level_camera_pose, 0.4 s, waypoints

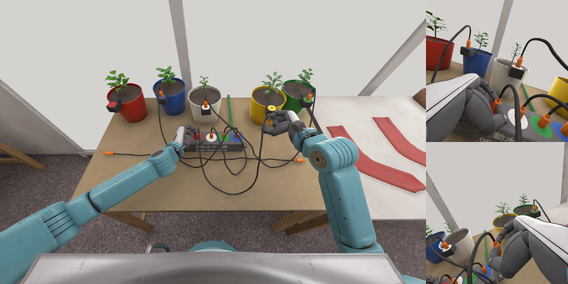R 165 391 361, -71 55 44, 52 0 85, 3, tips 18 34 106, 19 58 108, 7 45 63. L -53 522 415, 74 52 42, 47 3 -88, 5, tips 21 -33 106, 18 -60 107, 6 -45 62. Base. Head 0 54. Camera 592, 0 81 59, 100 0 0
R541598340429555544552500585003t500500500i500500500m500500500 L487630354574552542547503412005t500500500i500500500m500500500 B500500500 E500500

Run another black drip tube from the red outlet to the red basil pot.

R541598340429555544552500585000t501506498i500492495m500500499 L478626349575552541547502412016t497507500i499492500m500501507
